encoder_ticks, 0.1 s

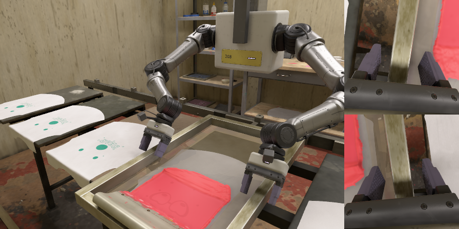R joints 67 13 -85 69 -148 62 68, 695 -36 41, 64 1 -77, 1 -100 0, 66. L joints 57 46 -70 76 -136 47 41, 689 363 39, 64 1 -77, 2 -100 0, 66. Torso joints 441. Camera 1243 550 500, -70 -61 -37, -65 76 -4
2808,2195,1076,2828,363,2750,2820,66,2700,2573,1251,2916,505,2584,2510,66,441

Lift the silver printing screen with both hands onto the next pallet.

2803,2191,1076,2820,358,2747,2825,66,2696,2570,1251,2910,501,2577,2510,66,441
